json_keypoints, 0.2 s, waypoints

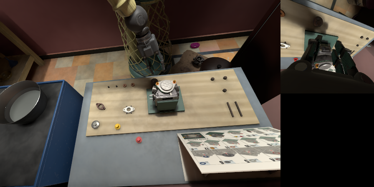R 526 -514 163, 40 4 -91, 63 71 31, 40. Camera 785 -843 670, -39 29 -87, 74 67 -10
{"arm": {"points": [477.3, -518.8, 272.8, 506.8, -535.6, 153.8, 544.9, -492.7, 172.5]}}

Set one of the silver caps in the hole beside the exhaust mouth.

{"arm": {"points": [476.6, -517.0, 254.2, 505.7, -539.0, 135.9, 532.3, -486.3, 148.1]}}
